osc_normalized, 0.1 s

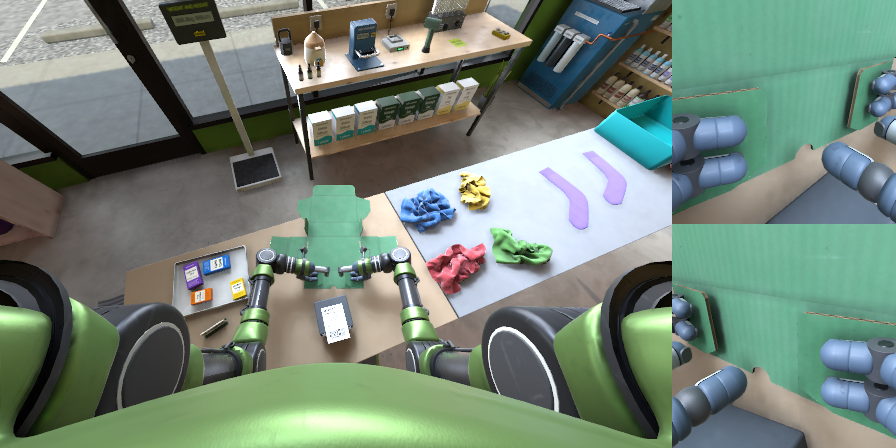R 374 -38 830, -5 60 -80, 6 -80 -60, 39, tips 0 -29 129, 12 28 131, -12 27 130. L 373 55 830, -3 -60 -80, -5 -79 61, 40, tips 0 29 130, 12 -28 130, -12 -27 130. Base. Head 0 60. Camera 98 0 1735, 50 0 -87, 0 -100 0

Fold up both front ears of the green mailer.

[0.001, -0.023, 0.069, 0.000, 0.000, 0.000, 0.36, 0.000, 0.000, 0.000, 0.000, 0.000, 0.000, 0.000, 0.000, 0.000, -0.004, 0.022, 0.073, 0.000, 0.000, 0.000, 0.35, 0.000, 0.000, 0.000, 0.000, 0.000, 0.000, 0.000, 0.000, 0.000, 0.000, 0.000, 0.000, 0.000, 0.000]
